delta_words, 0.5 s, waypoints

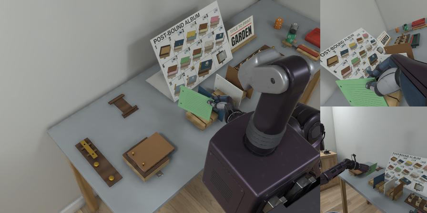R 189 917 797, -77 38 51, 57 6 82, 0, tips 14 33 104, 18 44 105, 1 42 105, -11 41 101, -23 40 92. Base. Camera 1895, 0 77 64, 100 0 0

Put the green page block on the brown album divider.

R left 21 up 1 away 21 tipnear 13 ccw 18 tipleft 1t501527486i498484492m502492496r500499499 B500500500
